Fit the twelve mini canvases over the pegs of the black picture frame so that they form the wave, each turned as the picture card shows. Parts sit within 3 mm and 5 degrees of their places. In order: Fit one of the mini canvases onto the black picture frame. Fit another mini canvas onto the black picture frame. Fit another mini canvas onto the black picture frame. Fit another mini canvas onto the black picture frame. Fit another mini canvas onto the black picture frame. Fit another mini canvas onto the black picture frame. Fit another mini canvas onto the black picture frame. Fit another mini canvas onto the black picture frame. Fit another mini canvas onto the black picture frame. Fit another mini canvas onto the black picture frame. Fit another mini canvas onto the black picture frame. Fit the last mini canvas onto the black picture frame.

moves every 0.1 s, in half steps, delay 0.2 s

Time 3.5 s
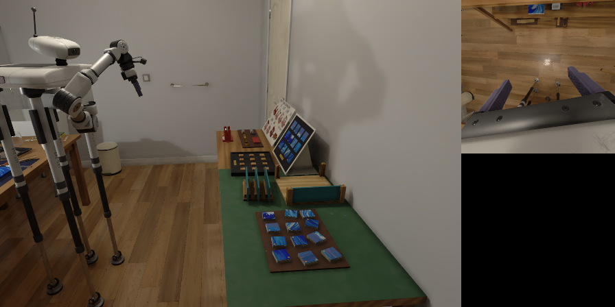C523 R381569618524595520533511406110e327564543

B545478500
B549476500
B553475501
B557473501
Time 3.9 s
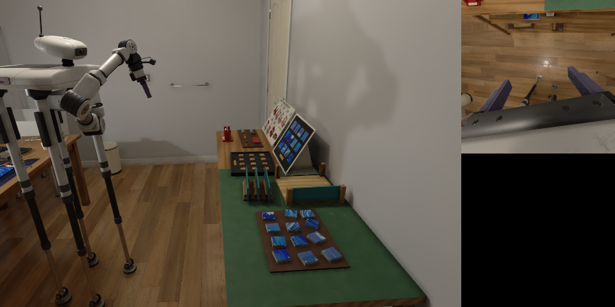C523 R397569604524595520533511406110e343564530

B560472500
B562470500
B563469500
B565469500
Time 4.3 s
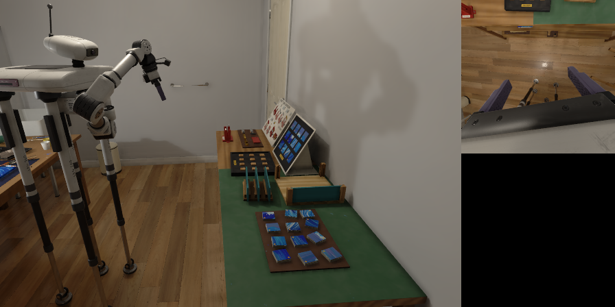C523 R420569587524595520533511406110e365564512

B566469500
B566469500
B565469500
B564469500
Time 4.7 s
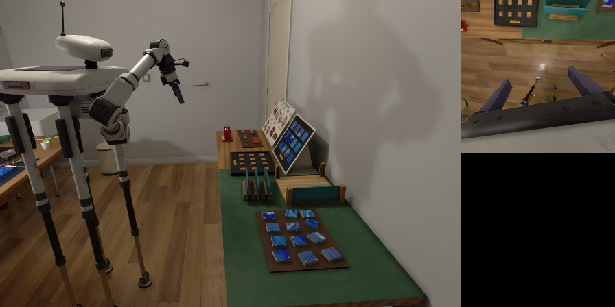C523 R444569567524595520533511406110e390564493

B562470501
B560471501
B557473500
B553475500
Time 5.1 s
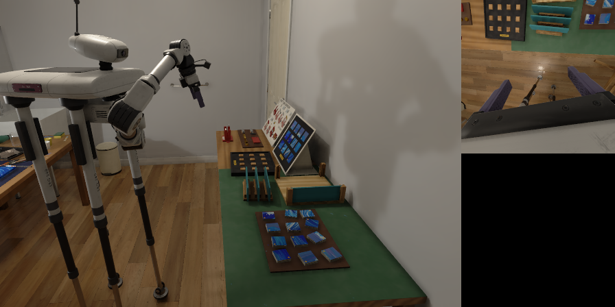C523 R465569551524595520534512406110e408564478

B549476500
B545478500
B541481500
B535484500
